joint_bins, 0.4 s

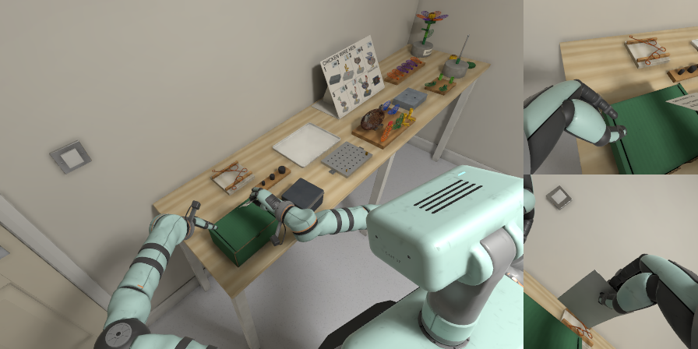R joints 63 19 -54 100 2 -79 92, 595 76 994, 73 20 -65, 63 18 76, 0, tips 13 36 104, 16 44 105, 3 44 104. L joints 87 73 -83 88 123 -47 75, 605 222 950, -13 -72 -68, -88 -23 42, 6, tips 13 -26 104, 13 -52 105, 5 -37 63. Torso joints 212. Base. Camera 36 284 1698, 65 -28 -71, -47 -88 -8

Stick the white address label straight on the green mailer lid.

142 105 125 96 120 129 135 0 128 128 128 128 128 128 128 128 128 129 128 128 128 127 128 129 20 128 128 128 128 128 128 128 128 128 128 128 128 128
